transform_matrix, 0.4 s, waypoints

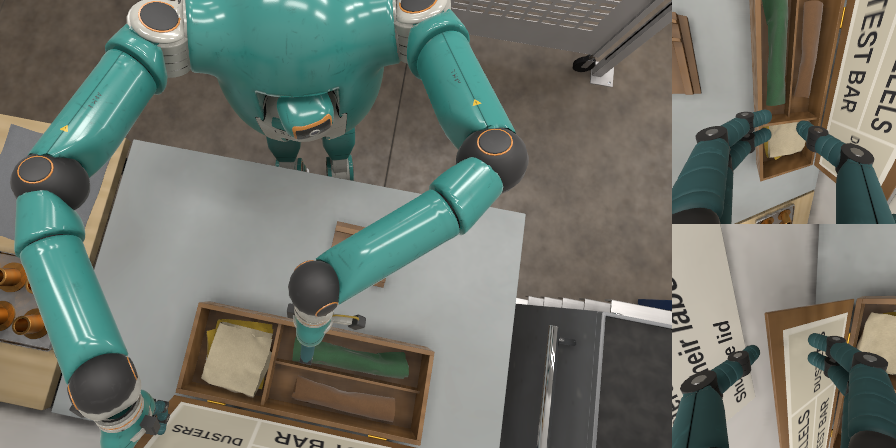R 751 -278 1126, 62 -15 -77, -74 19 -64, 53, tips 0 -36 146, 12 34 146, -12 35 147. L 588 8 1082, 37 -9 -92, 90 -22 38, 27, tips 0 22 145, 12 -21 147, -12 -22 147. Base. Camera 502 54 1804, -17 1 -99, 5 100 0
right matrix: -0.243 -0.744 0.622 0.751 -0.970 0.189 -0.154 -0.278 -0.003 -0.641 -0.768 1.126; gripper: 0.053; thumb: 0.000 -0.036 0.146; index: 0.012 0.034 0.146; middle: -0.012 0.035 0.147
left matrix: 0.241 0.897 0.370 0.588 0.970 -0.225 -0.089 0.008 0.004 0.381 -0.925 1.082; gripper: 0.027; thumb: 0.000 0.022 0.145; index: 0.012 -0.021 0.147; middle: -0.012 -0.022 0.147
base: 0.000 0.000 0.000

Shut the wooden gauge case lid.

right matrix: -0.243 -0.744 0.622 0.776 -0.970 0.189 -0.154 -0.283 -0.003 -0.641 -0.768 1.114; gripper: 0.054; index: 0.012 0.035 0.146
left matrix: 0.242 0.897 0.370 0.588 0.970 -0.224 -0.089 0.007 0.003 0.381 -0.925 1.082; gripper: 0.026; thumb: 0.000 0.023 0.145; middle: -0.012 -0.022 0.146
